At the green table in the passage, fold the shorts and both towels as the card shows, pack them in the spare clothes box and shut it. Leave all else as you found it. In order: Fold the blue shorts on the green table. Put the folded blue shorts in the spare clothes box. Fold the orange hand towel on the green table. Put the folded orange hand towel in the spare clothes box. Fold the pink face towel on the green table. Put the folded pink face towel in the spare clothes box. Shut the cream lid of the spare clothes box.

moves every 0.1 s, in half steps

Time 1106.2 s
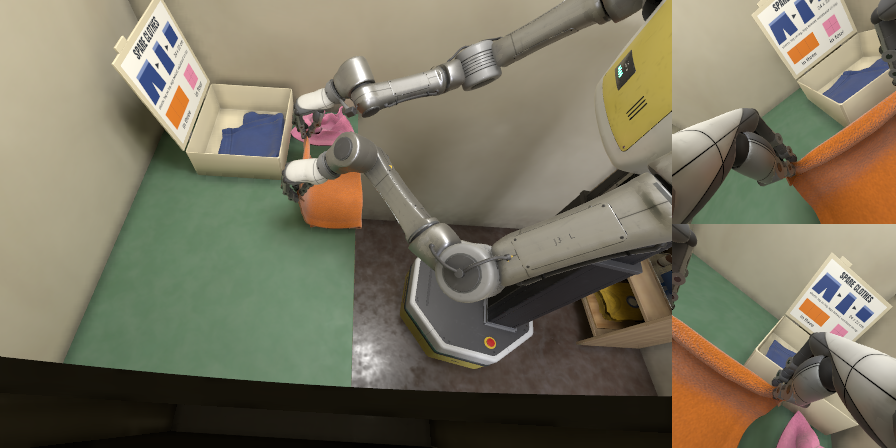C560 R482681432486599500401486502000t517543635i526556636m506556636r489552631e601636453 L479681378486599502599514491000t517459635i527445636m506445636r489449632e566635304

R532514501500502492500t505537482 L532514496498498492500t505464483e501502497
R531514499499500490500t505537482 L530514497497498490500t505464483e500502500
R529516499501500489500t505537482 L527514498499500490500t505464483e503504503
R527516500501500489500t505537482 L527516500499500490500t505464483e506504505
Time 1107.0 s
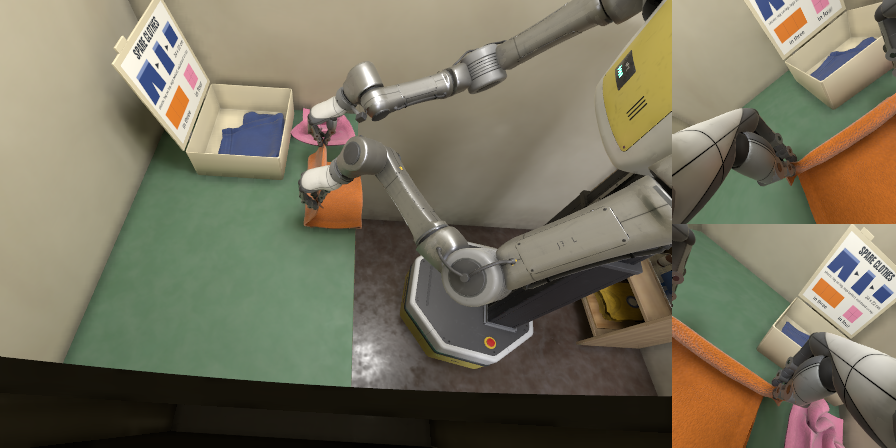C560 R495689432500600500400500503000t517542635i526556636m506555636r489552631e606639454 L492689378501600500600499493000t517459635i527445636m506445636r489449632e569638303

R525514499501500491500t505537482 L522514497500498492500t505464483
R523516499501500489500t505537482 L523514499500498492500t505464483
R521514500499500490500t505537482 L523514499500500492500t505464483
R520514498500500492500t505537482 L520514498500500492500t505464483
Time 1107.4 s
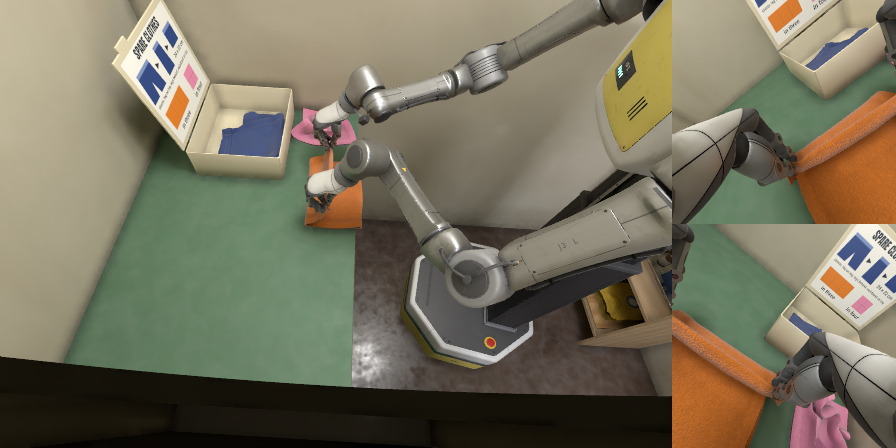C560 R500692432508600500400508503000t517542635i526556636m506555636r489552631e607640454 L497693377507600500600493494000t517459635i527445636m506445636r489449632e571640303

R520512498500500494500t505537482 L520514498500500492500t505464483
R518512498500500494500t505537482 L518512498500500492500t505464483
R517512501500500492500t505537482 L516510499498502492500t505464483
R515510500t505537482 L512508498t505464483
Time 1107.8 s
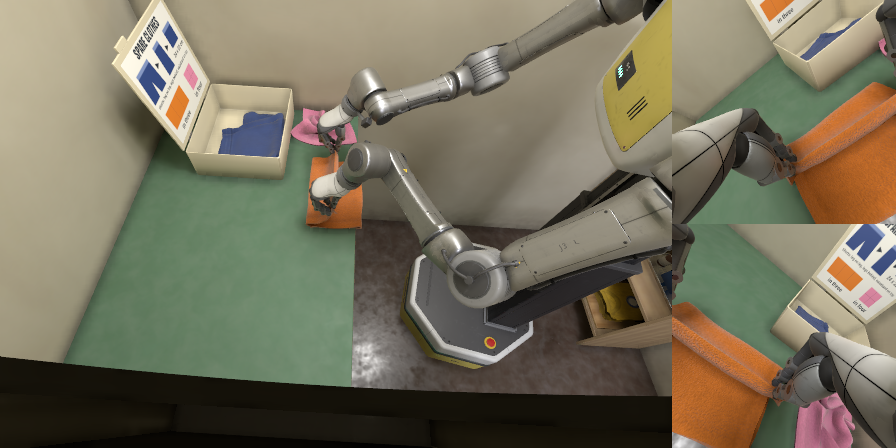C560 R503695432512599500401512503000t517542635i526556636m506555636r489552631e608641454 L501695377512599499599488494000t517459635i527445636m506445636r489449632e572641304

Rt505537482 L506504500499500498500t505464483
Rt505537482 L504500499t505464483
Rt505537482 Lt505464483
Rt505537482 Lt505464483
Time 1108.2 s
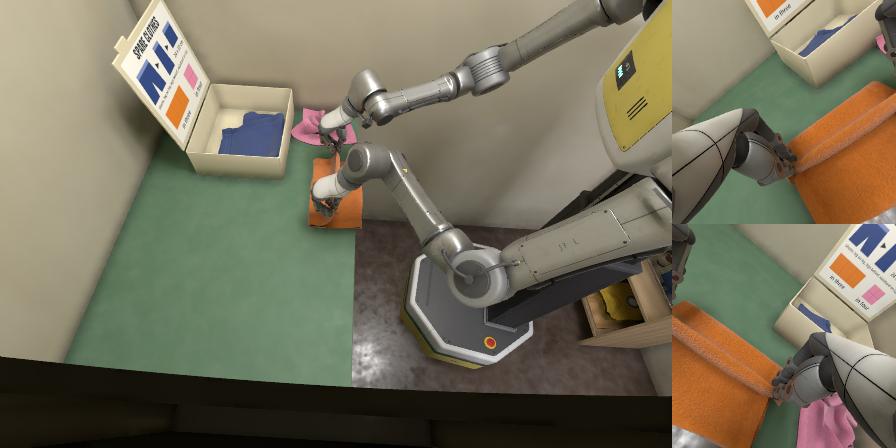C560 R505696432514599500401514503000t517542635i526556636m506555636r489552631e608641454 L502697377514599499599486494000t517459635i527445636m506445636r489449632e573641304

Rt505537482 Lt505464483
R504500501t505537482 L504500499t505464483
R510504499t505537482 L510504499501500502500t505464483
R515508500501500502500t505537482 L516508499501500504500t505464483
R516510499501500504500t505537482 L518510498501500504500t505464483
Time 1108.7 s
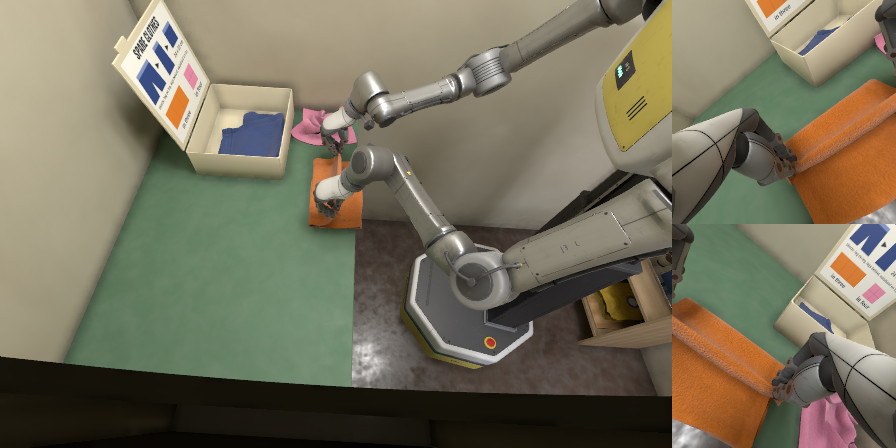C560 R506698432513599500401513503000t517542635i526556636m506555636r489552631e610642454 L504698377512599499599488494000t517459635i527445636m506445636r489449632e574642303

R518512498499500504500t505537482 L516512499499500504500t505464483
R518514498499500504500t505537482 L516514499499500504500t505464483
R516516499499500504500t505537482 L516516499501500504500t505464483
R516518499500500506500t505537482 L516518499501500504500t505464483
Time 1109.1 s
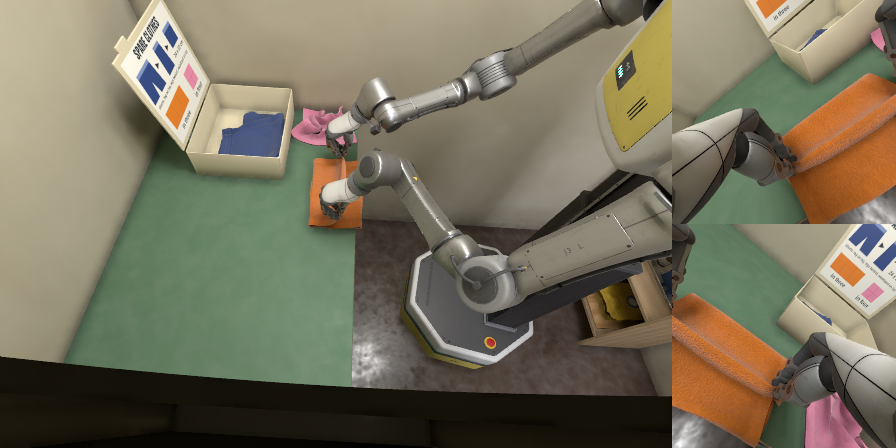C560 R510702431509600499400509503000t517542635i526556636m506555636r489552631e615645454 L507702377509600500599491494000t517459635i527445636m506445636r489449632e578644302

R516518499502500506500t505537482 L516518499500500506500t505464483e509506495
R516518499502500506500t505537482 L518518498500500506500t505464483
R516518499500500506500t505537482 L516520497500500506500t505464483
R512518498500500506500t505537482 L512520498502500506500t505464483
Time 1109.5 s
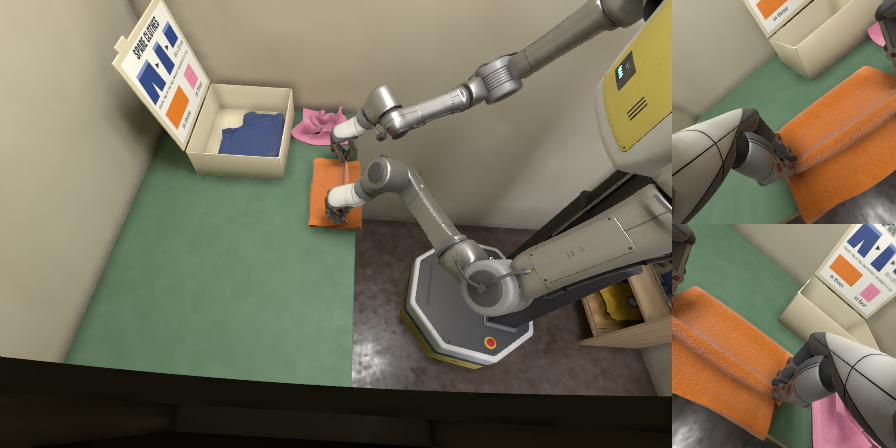C560 R513706431505600500400505503000t517542635i526556636m506555636r489552631e620647454 L510706377505600500600495494000t517459635i527445636m506445636r489449632e581646301

R508520500500500506500t505537482 L508520500502500506500t505464483
R504520499t505537482 L506518498499500504500t505464483
R504518501499500504500t505537482 L504518499499500504500t505464483
R504516501499500504500t505537482 L503516501501500504500t505464483
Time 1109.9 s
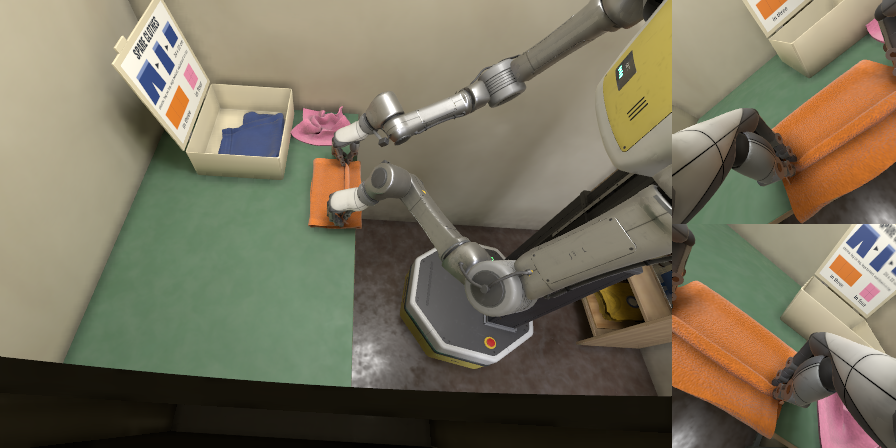C560 R513710431501600500400501502000t517543635i526556636m506555636r489552631e622649453 L511710377501600500600499494000t517459635i527445636m506445636r489449632e583647301

R504514501501500504500t505537482 L502512499501500504500t505464483
R503510501t505537482 Lt505464483
Rt505537482 L501508497t505464483
Rt505537482 Lt505464483
Rt505537482 Lt505464483
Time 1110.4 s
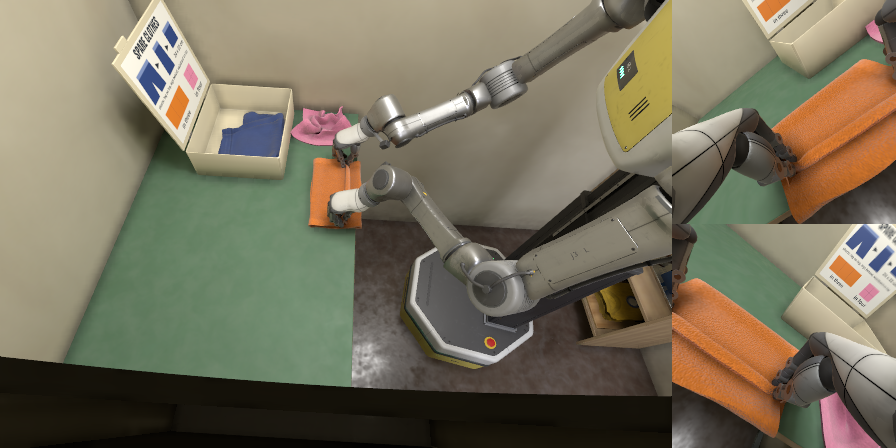C560 R513711431500600500400500502000t517543635i526556636m506555636r489552631e623649452 L511711377500600500600500494000t517459635i527446636m506445636r489449632e584648302

Rt504533485i495482492m500490495r500502500 Lt504468485i494517492m500510494r500498500
R505502503t501514493i498497498m501503498r500512501 L506504498t501486494i497503498m501498498r500492500
R507502502t498489499i499516500m501517499r500521501 L508504498t498510498i500483501m501483499r500481501
R507502502t496478499i498523499m500522499r500524500 L508504498t497520499i498477499m500478499r500477501
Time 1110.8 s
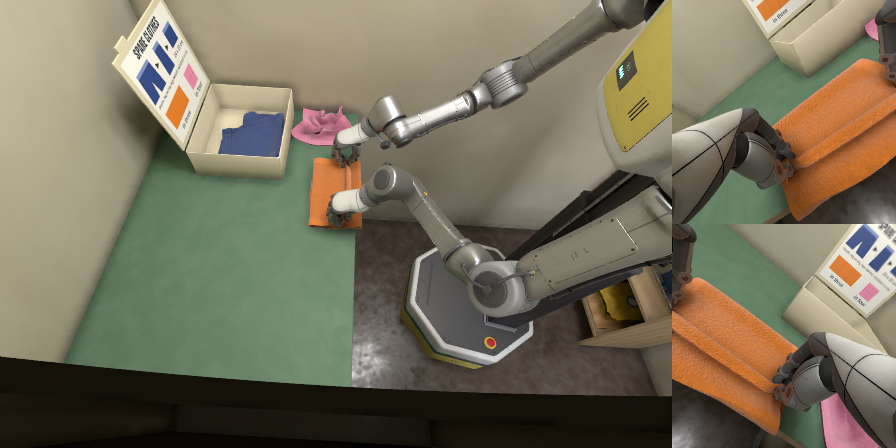C560 R514712431500600500400500502007t517541634i526563636m507564635r489566632e624650452 L511711377500600500600500494008t517460633i526437637m507435635r489437632e585648301

R507500502t496475500i499520499m500521500r500515499 L508502498t496524500i499479499m500480499r500484500
R509498501t497483500i498519498m499516500r500510499 L508498498t497518500i498484498r500491499
R511498501t499495500i498513498m499510500 L510498497t499506500i499490498m500496500r500493499
R510498499t500501500 L508498500t500500501i500498500
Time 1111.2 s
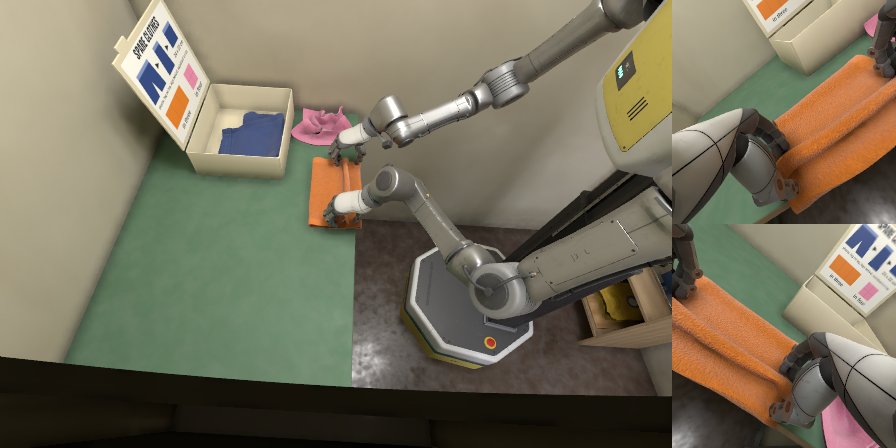C560 R516712431500600500400500502048t514521634i524585634m506584635r489580631e625650453 L513712376500600500600500494046t513481634i524417634m507420635r489422631e586648301

R508498500i499504500 L508498500t500497501i500502501
R506498500t501507499i501501501m501501500 L508498500
R508498500t501514498i501494501m501497500 L508498500
R508500500t502523494i501487500m500493499 L508498500
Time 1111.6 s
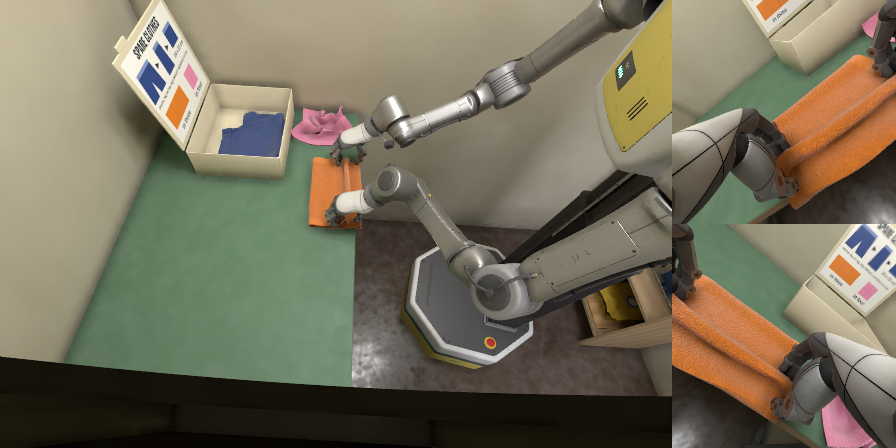C560 R517712431500600500400500502038t515531633i524584634m507584635r489580631e627650453 L514712376500600500600500494042t514478635i524419635m507420635r489419631e587649300

R508500500t502527492i499483499m500491499 L508498498
R508498500t501517495i499488499m500493499r500498500 L508498498
R508498500t499502500i500495499m500496500r500496500 L508500498
Rt497493504i501500501r500494500 L508500498
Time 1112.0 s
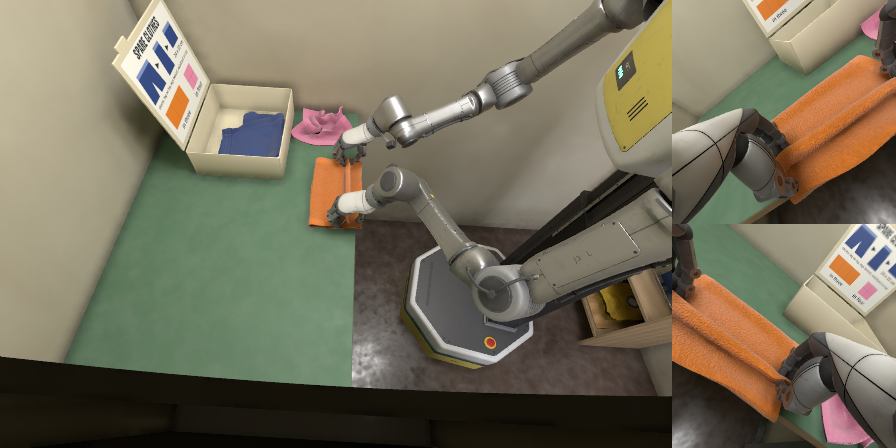C560 R518712431500600500400500502010t519548629i524573634m506576634r489578631e628651453 L515712376500600500600500494042t514478635i524419635m507420635r489419631e587649300

R504498501t497491504i501501501m500499501r500495500
Rt498492503i500502501r500496500 Li501501500
Rt498495502r500497500
Rt499496501
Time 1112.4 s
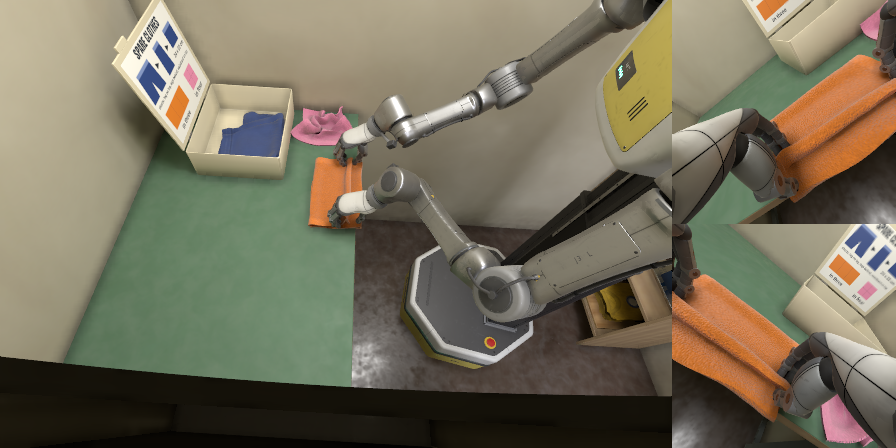C560 R518712432500600500400500502020t517538633i524574635m506575635r489572631e628651453 L516712376500600500600500494042t514478635i525420635m507420635r489419631e588649299

Rt499497501i500502500 Li500501500
Rt499497501r500499500
hold
Rt499498501
Ri501502500
R502494499t500499500 L502494499
R500486500 L501486497
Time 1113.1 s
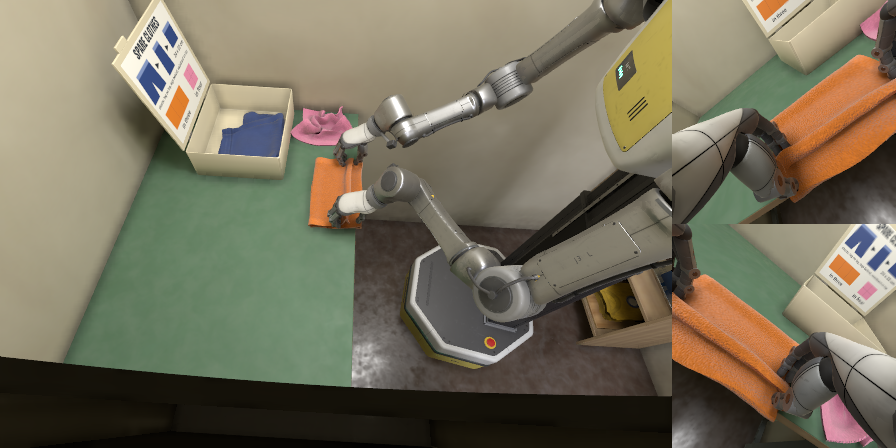C560 R518711432500600500400500502025t516534634i525576635m506575635r489571631e628651453 L516711376500600500600500494042t514478635i525420636m507420635r489419631e588649299

R500480500t500499500 L499480498
R500476500e493492513 L499476498e488492495
R500474500501500502500t499492501i500498501m500500501r500505500 L500476500501500502500
R502474499500498506500t498489500i500502501m500504501r500508500 L503476501500502506500
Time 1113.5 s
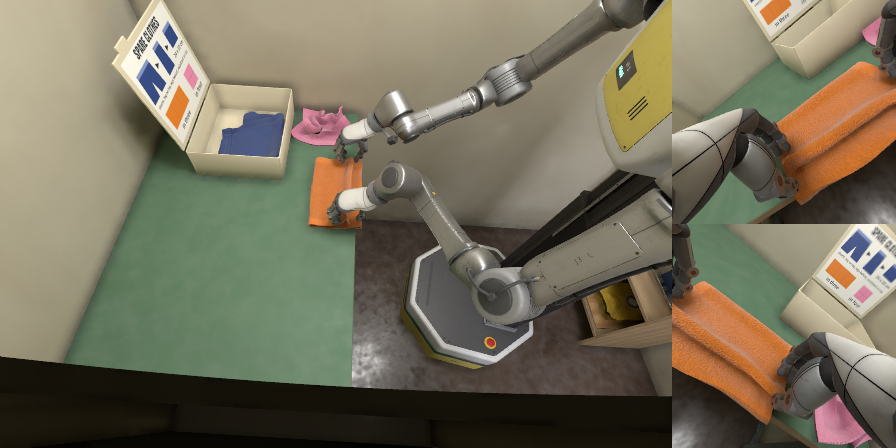C560 R518707432499600501400499502027t516533634i525577635m506575635r489572631e628650455 L515707376500600500600501494041t514478635i525421635m507420635r489419631e586648298

R505474496499498509500t498489500i500503500r500508500 L504476501500504508500
R505476496499496511500m500504500 L507476502501504510500
R505478496501496510500 L507478502501502510500
R505480496500498508500 L505480503501502510500
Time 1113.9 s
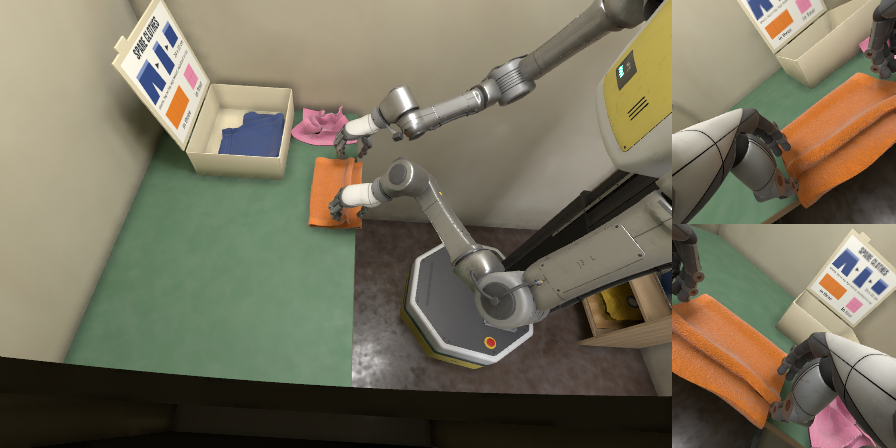C560 R518702431492600500400492500042t514522634i525580635m506580636r489580631e632651457 L516702376492600501599508491041t514478635i525421635m507420635r489419631e588649296

R505486496500498506500 L503488503500502506500
L503494501
hold
hold
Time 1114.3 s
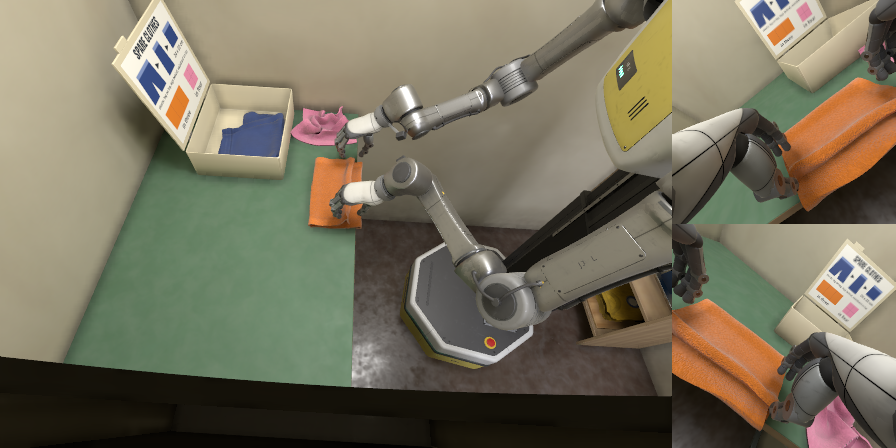C560 R519700431489599500401489499042t514522634i525580635m506580635r489580631e633651457 L516700377490599501599510491041t514478635i525421635m507420635r489419631e588649296

R494498495499498498500 L495498504500504500500
R487498492499494498500 L488498508499506498500
R484500488501492497500 L485500511499508498500
R484500488501492497500 L485500511499508498500
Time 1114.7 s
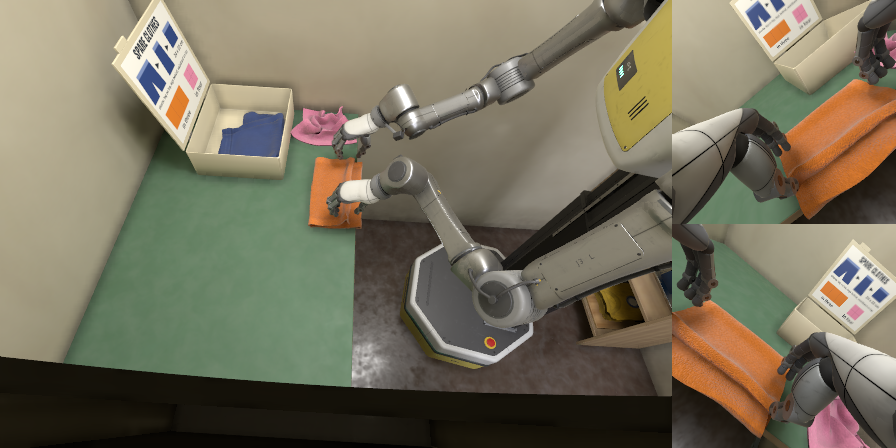C560 R517700430491600500401491496042t514522634i525580635m506580635r489580631e630650457 L514700378491600501599509488041t514478635i525421635m507420635r489419631e586648297

R484498488499492498500 L484500509501508497500
R484500488499492498500 L483498512501510497500
R484500488501490497500 L485502511499510496500e470486505
R484502488501490496500 L485502511499510496500
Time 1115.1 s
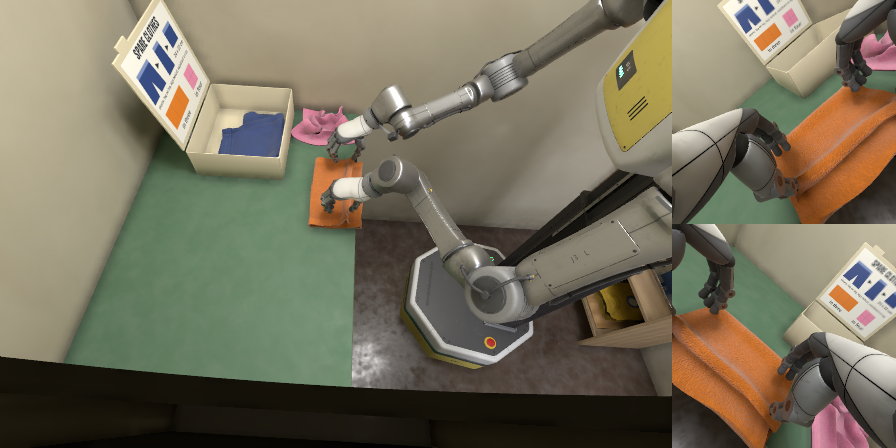C560 R512701427493600500401493489042t514522634i525580635m506580635r489580631e624648458 L510701381493600501598507480041t514478635i525421635m507420635r489419631e581645298

R482502489499490496500 L482502510499510496500
R484504488499490496500 L484504509501510496500
R484506488501492496500 L485508511501508496500
R482512489501492496500 L485512511499508496500
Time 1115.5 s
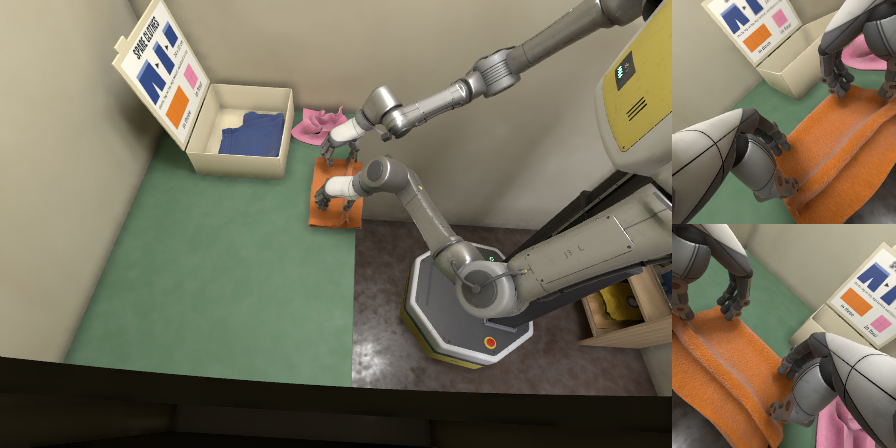C560 R508702424497600499402497482042t514522634i525580635m506580635r489580631e618645458 L506703383497600501596503473041t514478635i525421635m507420635r489419631e576643299

R484516490501492496500 L487516510499508496500
R487518493501492497500 L490518507499508496500
R492518496501494497500 L493518504499506498500
R495516497499496498500 L496516501499504498500
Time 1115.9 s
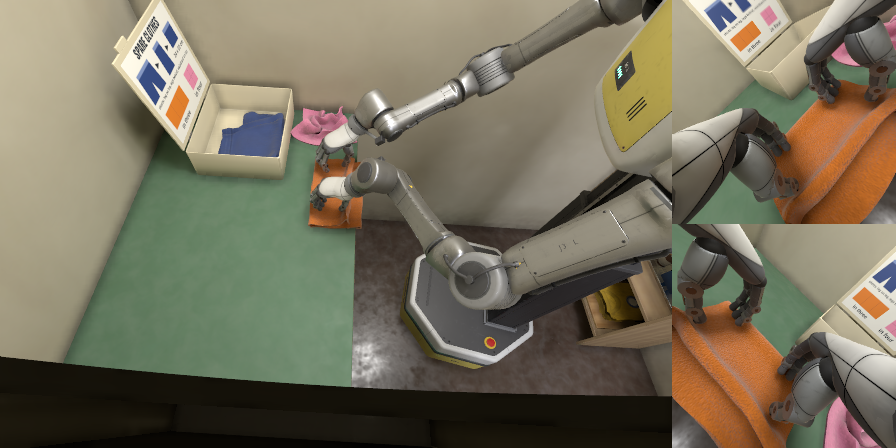C560 R505707423499600500403500476042t514522634i525580635m506580635r489580631e612643456 L503707385500600500595500467041t514478635i525421635m507420635r489419631e574642302

R499516498 L500516500
R502516499 L502516499
R502516499 L502516499
R503516501 L502514499
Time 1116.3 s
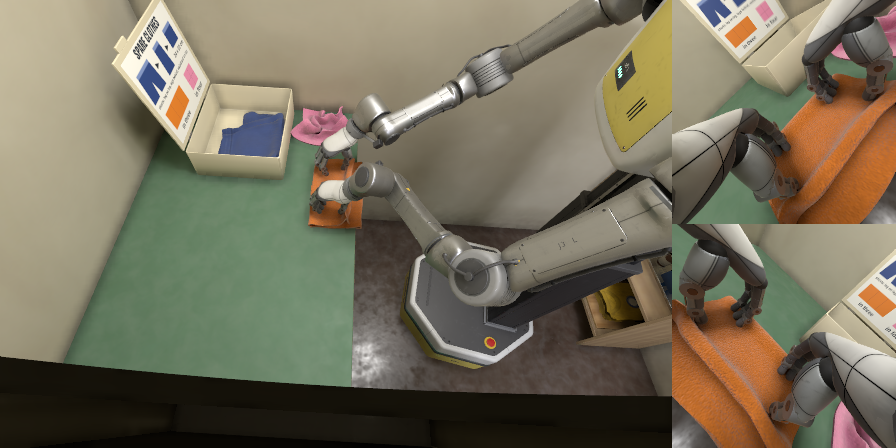C560 R505711423500600500403500475042t514522634i525580635m506580635r489580631e611643455 L503711385500600500594500466041t514478635i525421635m507420635r489419631e574642304

L502508499
hold
R502500499
Li500499500
Ri499500501 Lm500500501
Lt500500499
hold
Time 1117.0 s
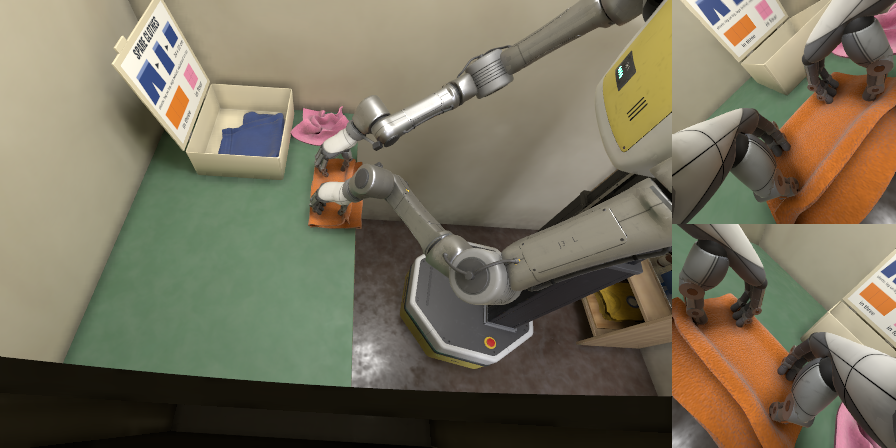C560 R505712423500600500403500475042t514521634i525580636m506580635r489580631e611643454 L503712385500600500594500467042t514478634i525420635m506420636r489419631e574642304

R500500500501500502500 L500500500501500502500t500501499i499500500
R496500501499500504500t500501500 L496500499502500506500
R492500500499500504500 L494500500502500506500
R490500501499500504500 L489500499501500504500
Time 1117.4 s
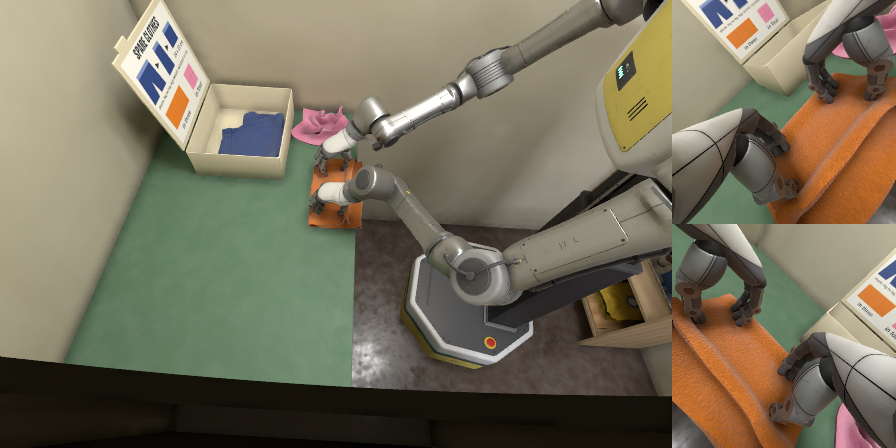C560 R504712423498600499403498475042t514521634i524579636m506579635r489580631e611643454 L502712385498600501594502466042t514479633i524421635m506421636r489419631e575643304

R488500502 L487500500
R485500500i501501499 L485500500t500499501m500499500
R485500500 L485500500i501499500
R485500500 L487500500t500498501
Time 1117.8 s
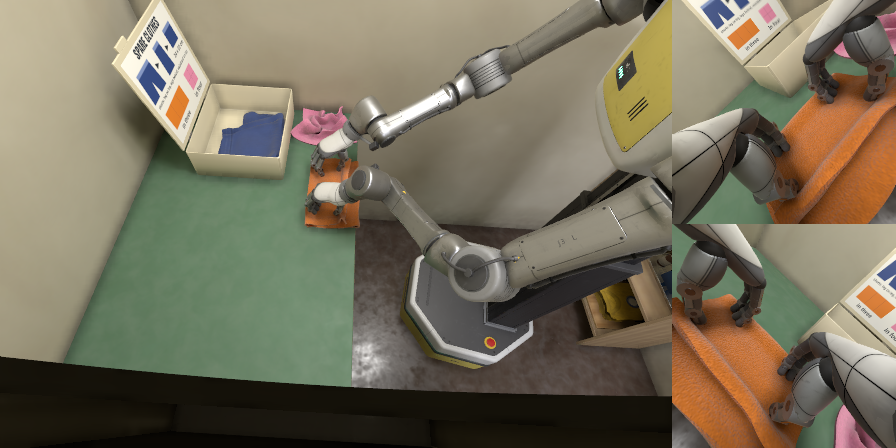C560 R501712423497600499403497475042t514521634i525579635m506579635r489580631e609642453 L499712385497600501594503466042t514480634i524421635m506421635r489419631e574642306

R487500500t500502499 L487498500m500499500
R487498500m500501500 L487498500e486490509
R486498502t501503499 L487500500
R485500500i500502501 L487500500
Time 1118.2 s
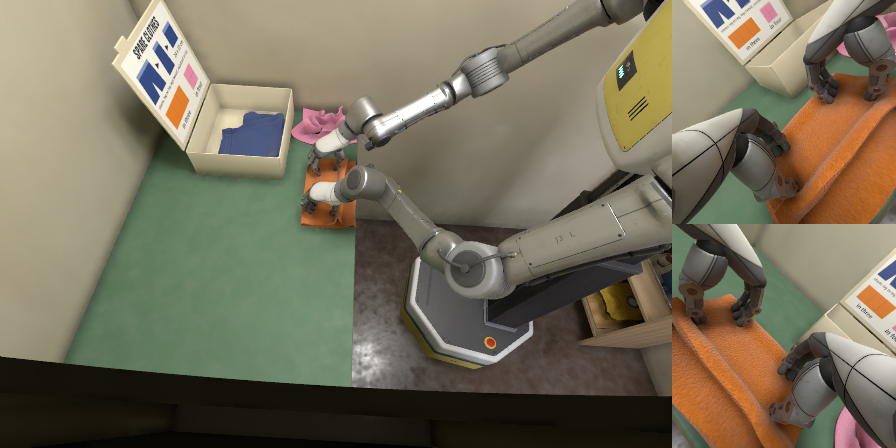C560 R498712423497600499403497475041t514522634i525579635m506579635r489580631e606640451 L496712385497600501594503466042t514479635i525421635m507421635r489419631e572640307

R489500499t500502500 L490500501t500498499
R492498500 L490498501i500498500m500499500
R494498500m500502501 L494498500
Rt500501501 L498500501
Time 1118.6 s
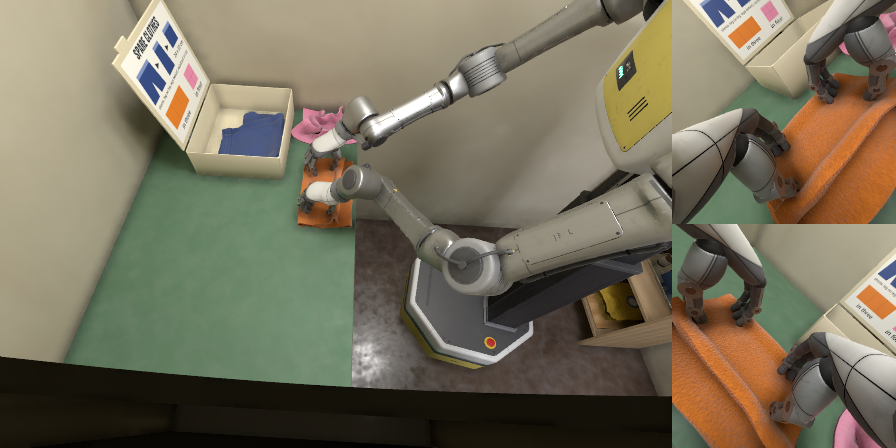C560 R495712423497600499403497475041t514522634i525580636m506580635r489580631e603639450 L493712385497600501594503467042t514478634i525420635m507420635r489419631e570640308

R500500500 L500500500m500499500
hold
Ri499501500
L502500499
R506500500 L506500500i500500501
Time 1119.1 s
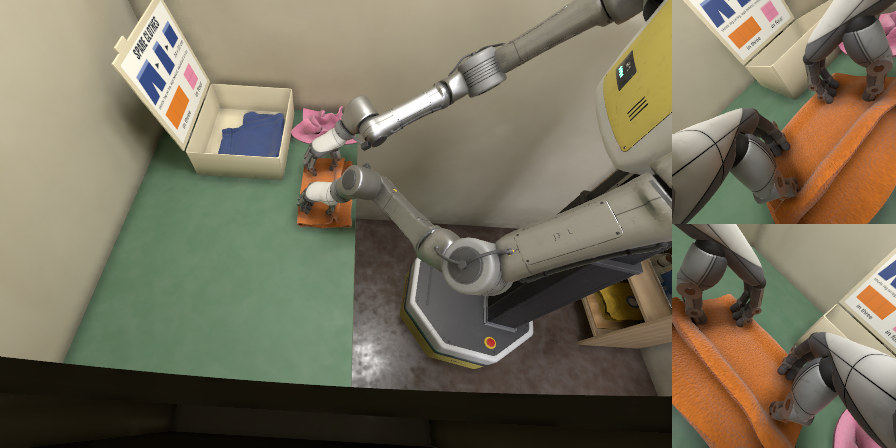C560 R495712423497600499403497475042t514522635i525580636m506580636r489580631e603639450 L493712385497600501594503466042t514478634i525420635m507420635r489419631e570640308

R513500500 L513500500
R518500498t500500499m501500500 L516500499
R520500498t500498500i501499500m500499500 L520498498t500501501i500501500
R523500499 L523498499m500501500
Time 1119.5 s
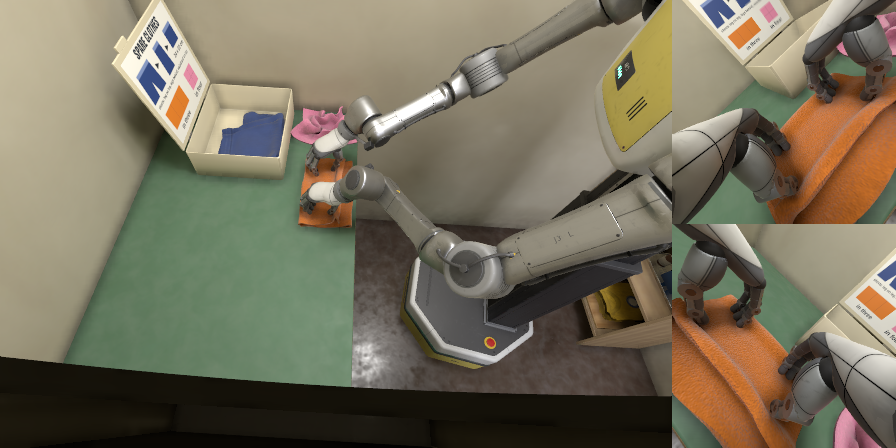C560 R498712423496600499403496475041t514525634i524581636m507582636r489580631e606641452 L496712385497600501594503466041t514476634i525419636m507419635r489419631e572641306

R523500499t499497500m500498499 L523500499t500502501i500502499
R523500499499500498500t499497500i500498500 L523500499t500503500
R525502500t499497500m500498499 L522500497499500498500m500501500
R525500500t499497500 L522500497t499504500
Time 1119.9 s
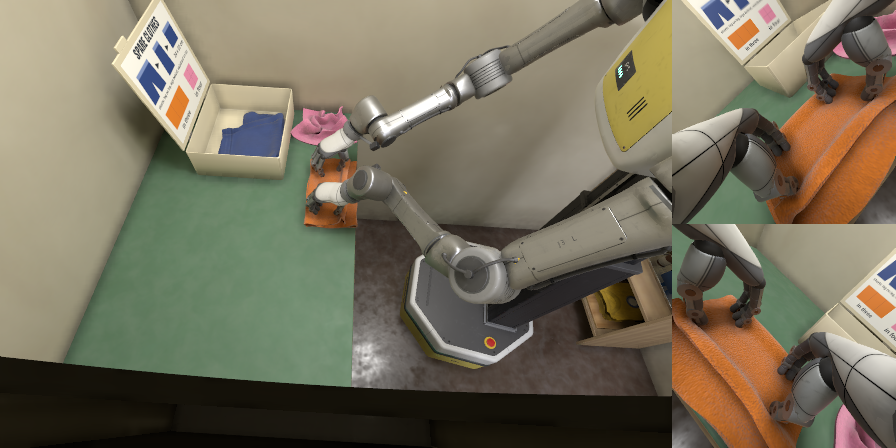C560 R502712423497600499403497475041t514523634i525580636m507580635r489580631e610643453 L500712385497600501594503466040t514477634i525420635m507419635r489419631e575642305

R525500499m500498500 L522500497m500502500
R525500499 L523500499i499501500
R525500499t500497500i500499499 L523500499
R525500499501500497500m499499500 L525500499t499503500e504502492
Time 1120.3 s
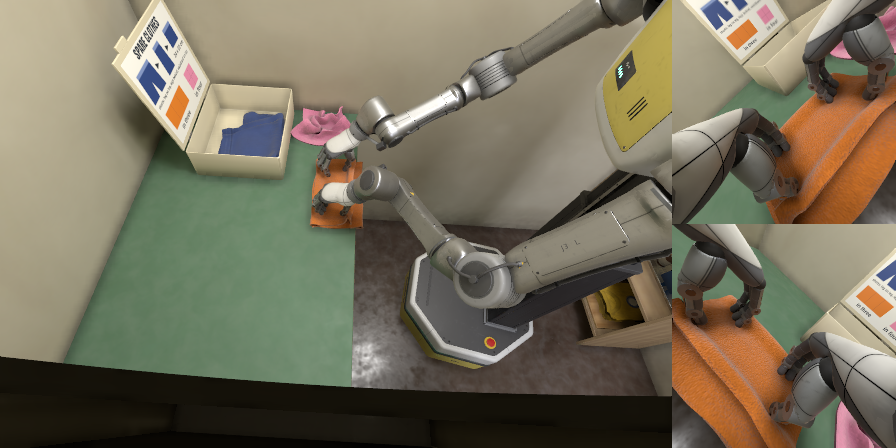C560 R507712423497600499403497475042t514521634i525579636m507579635r489580631e615645455 L505712385497600501594503466041t514478634i524421635m507421635r489419631e577644303

R523500499 L524500497
R521500500t500498501e510500512 L520500498
R521500500t500499501 L521500500499500498500
R521500500 L521500500i501500500
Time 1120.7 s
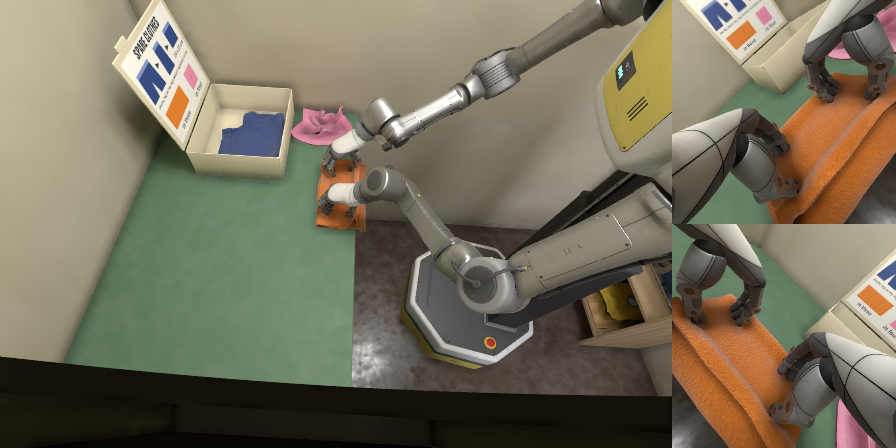C560 R511712422498600500403498475042t514521634i525579635m506579635r489580631e618645457 L509712385498600501594502466041t514478634i524421635m507421635r489419631e579644301

R521502500i500500501 L518500498m499500500
R518500498t500499500 L518500498
R516500499m501500500 L516500499
L510500499
